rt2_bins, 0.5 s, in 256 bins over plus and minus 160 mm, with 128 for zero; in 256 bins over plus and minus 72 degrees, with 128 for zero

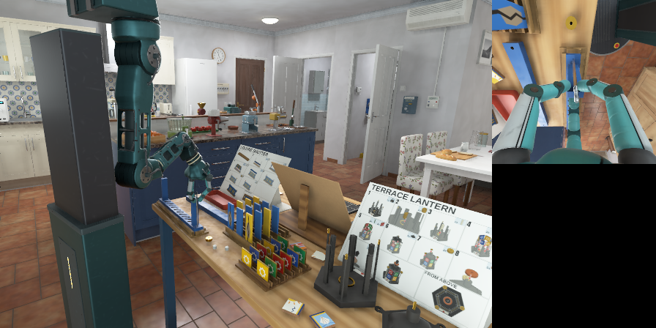R 318 42 151, -2 9 -100, -75 66 7, 16, tips 0 -15 152, 13 7 151, -16 9 152. Base. Camera -419 -825 589, 75 62 -25, 64 -77 2

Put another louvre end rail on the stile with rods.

0 128 128 128 128 128 128 214 128 122 129 133 130 129 121 133 131 128 128 128
